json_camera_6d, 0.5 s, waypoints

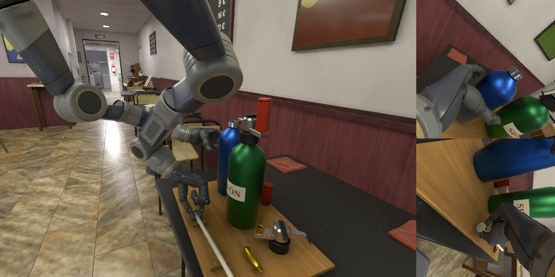R -31 210 558, 17 96 -20, 94 -9 33, 0, tips 15 35 124, 16 55 126, 6 43 72, -10 40 64, -21 39 57. L 57 23 681, 61 45 -65, -78 19 -60, 96, tips 15 20 119, 21 -113 120, 4 -113 121, -13 -114 118, -28 -111 98. Base. Camera 409, 2 -95 -32
{"right": {"position": [-0.031, 0.210, 0.558], "rotation": [-0.303, 0.245, 0.921, 0.938, -0.094, 0.334], "gripper": 0.000, "thumb": [0.015, 0.035, 0.124], "index": [0.016, 0.055, 0.126], "middle": [0.006, 0.043, 0.072], "ring": [-0.010, 0.040, 0.064], "little": [-0.021, 0.039, 0.057]}, "left": {"position": [0.057, 0.023, 0.681], "rotation": [0.149, -0.873, -0.465, -0.776, 0.188, -0.602], "gripper": 0.096, "thumb": [0.015, 0.020, 0.119], "index": [0.021, -0.113, 0.120], "middle": [0.004, -0.113, 0.121], "ring": [-0.013, -0.114, 0.118], "little": [-0.028, -0.111, 0.098]}, "base": [0.000, 0.000, 0.000]}

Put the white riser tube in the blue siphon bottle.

{"right": {"position": [-0.032, 0.174, 0.547], "rotation": [-0.339, 0.185, 0.922, 0.927, -0.102, 0.361], "gripper": 0.000, "thumb": [0.016, 0.044, 0.122], "index": [0.018, 0.046, 0.123], "middle": [0.006, 0.043, 0.066], "ring": [-0.010, 0.040, 0.059], "little": [-0.021, 0.040, 0.053]}, "left": {"position": [0.057, 0.023, 0.681], "rotation": [0.150, -0.872, -0.465, -0.776, 0.188, -0.602], "gripper": 0.096, "thumb": [0.016, 0.019, 0.119], "index": [0.021, -0.113, 0.120], "middle": [0.004, -0.114, 0.121], "ring": [-0.013, -0.114, 0.118], "little": [-0.028, -0.111, 0.097]}, "base": [0.000, 0.000, 0.000]}
